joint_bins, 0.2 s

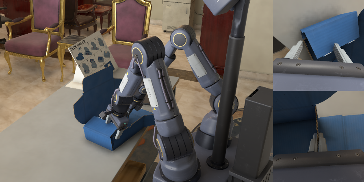R joints -33 46 -26 108 -45 10 55, 534 -112 51, 45 0 -89, 1 -100 0, 2. L joints -39 30 -27 123 -23 13 107, 446 101 100, 38 -12 -92, 87 -28 40, 82. Torso joints 535. Base. Camera -439 1104 945, 54 -72 -44, -79 -61 2

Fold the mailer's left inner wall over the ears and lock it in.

128 128 128 128 128 128 128 0 149 128 149 118 130 143 108 168 128 128 128 128
